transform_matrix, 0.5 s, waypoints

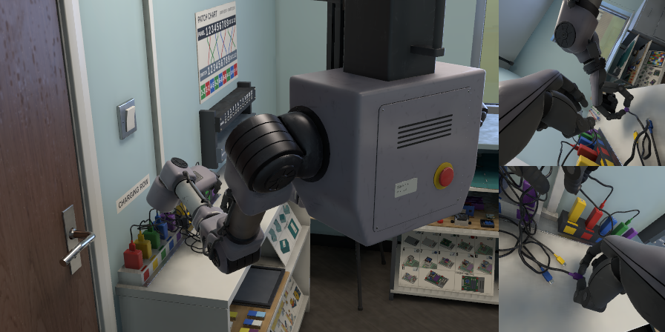R 693 -109 30, 3 7 -100, 96 26 4, 1, tips 16 34 108, 22 55 109, 5 44 65, -12 41 58, -27 39 52. L 672 -15 142, 58 -46 -67, -3 81 -58, 22, tips 20 -29 124, 22 -65 125, 5 -66 125, -11 -32 67, -26 -32 61. Base. Camera -713 730 785, 79 -50 -34, -54 -84 -3
right matrix: -0.262 0.965 0.025 0.693 0.963 0.260 0.068 -0.109 0.059 0.042 -0.997 0.030; gripper: 0.001; thumb: 0.016 0.034 0.108; index: 0.022 0.055 0.109; middle: 0.005 0.044 0.065; ring: -0.012 0.041 0.058; little: -0.027 0.039 0.052
left matrix: -0.817 -0.028 0.576 0.672 -0.354 0.813 -0.463 -0.015 -0.455 -0.582 -0.674 0.142; gripper: 0.022; thumb: 0.020 -0.029 0.124; index: 0.022 -0.065 0.125; middle: 0.005 -0.066 0.125; ring: -0.011 -0.032 0.067; little: -0.026 -0.032 0.061
base: 0.000 0.000 0.000

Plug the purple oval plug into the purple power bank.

right matrix: -0.018 0.999 0.042 0.673 0.915 0.000 0.403 -0.099 0.402 0.046 -0.914 0.075; gripper: 0.000; thumb: 0.016 0.037 0.107; index: 0.021 0.051 0.107; middle: 0.005 0.044 0.066; ring: -0.011 0.041 0.058; little: -0.027 0.038 0.053
left matrix: -0.817 -0.028 0.576 0.672 -0.354 0.813 -0.462 -0.015 -0.455 -0.582 -0.674 0.142; gripper: 0.021; thumb: 0.021 -0.029 0.124; ring: -0.011 -0.033 0.067; little: -0.026 -0.033 0.060
